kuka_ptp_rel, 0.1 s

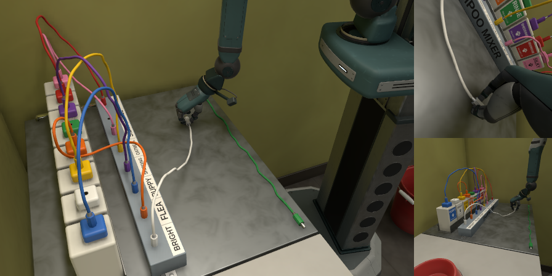R joints 10 58 119 -37 -27, 538 -85 15, 5 -29 -96, 98 20 -1, 4, tips 16 33 124, 16 57 126, 7 45 63. Torso joints 742. Base. Camera 636 862 726, -13 -76 -64, -99 16 1

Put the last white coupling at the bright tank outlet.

PTP_REL {A1 -0.28, A2 0.16, A3 0.41, A4 -1.07, A5 -2.69}
GRIP(0.0)
